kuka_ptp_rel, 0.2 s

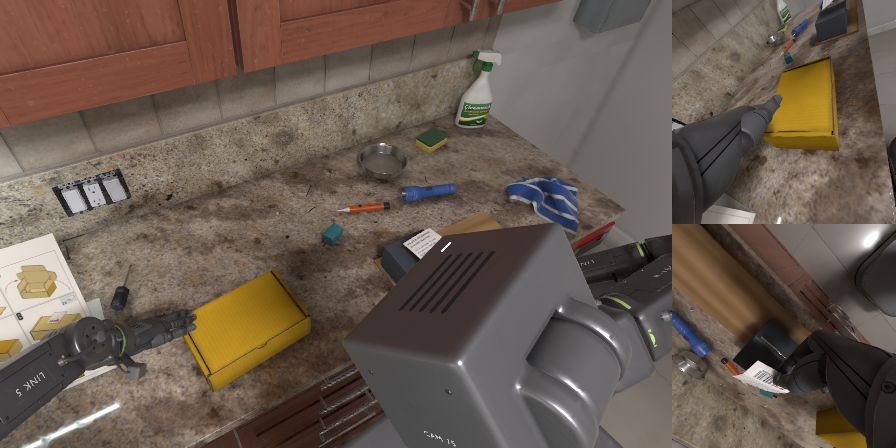R joints 39 108 -86 144 -11 -40 -78, 368 -389 137, 100 -7 -7, -7 1 -100, 0, tips 12 35 104, 14 43 105, 5 38 53, -8 34 48, -18 34 44. L joints 114 48 -140 103 -48 26 150, 497 180 118, -17 -7 -98, -60 80 4, 24, tips 46 -88 62, 22 -119 84, 4 -129 86, -14 -119 85, -33 -102 74. Torso joints 836. Base. Camera 42 165 868, 55 -42 -73, -57 -82 4

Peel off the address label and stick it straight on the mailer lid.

R: PTP_REL {A1 -0.22, A2 -1.19, A3 2.10, A4 -0.24, A5 3.04, A6 -0.75, A7 -2.00}
L: PTP_REL {A1 -0.04, A2 -0.03, A3 0.03, A4 -0.05, A5 0.02, A6 0.02, A7 -0.01}
L: GRIP(23.7)
